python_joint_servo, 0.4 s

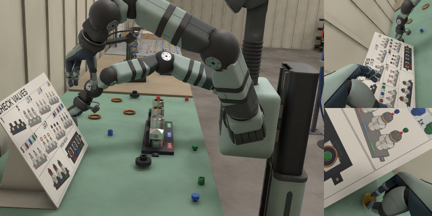R joints 111 0 48 53 35 -17 -42, 679 -13 24, 0 -1 -100, 92 39 0, 2, tips 12 27 105, 14 47 106, 6 36 58, -8 34 52. L joints 162 35 28 65 59 -62 -90, 504 348 315, -1 0 -100, -82 57 1, 66, tips 13 0 105, 20 -79 106, 5 -78 106, -8 -34 55. Torso joints 621. Base. Camera 216 1253 547, 9 -95 -29, -99 -11 5
right.servo_j([1.941, -0.006, 0.840, 0.930, 0.617, -0.294, -0.742])
right.gripper.move(0.002)
right.move_thumb(0.012, 0.027, 0.105)
right.move_index(0.014, 0.047, 0.106)
right.move_middle(0.006, 0.036, 0.058)
right.move_ring(-0.008, 0.034, 0.052)
left.servo_j([2.827, 0.619, 0.488, 1.134, 1.030, -1.077, -1.568])
left.gripper.move(0.066)
left.move_thumb(0.013, 0.000, 0.105)
left.move_index(0.020, -0.079, 0.106)
left.move_middle(0.005, -0.078, 0.106)
left.move_ring(-0.008, -0.034, 0.055)
torso.move(0.621)
base.move(0.000, 0.000, 0.000)

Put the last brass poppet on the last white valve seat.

right.servo_j([1.978, 0.003, 0.846, 0.948, 0.633, -0.313, -0.738])
right.gripper.move(0.000)
right.move_thumb(0.013, 0.033, 0.103)
right.move_index(0.014, 0.041, 0.103)
right.move_middle(0.006, 0.037, 0.056)
right.move_ring(-0.008, 0.035, 0.050)
left.servo_j([2.829, 0.620, 0.489, 1.136, 1.031, -1.076, -1.568])
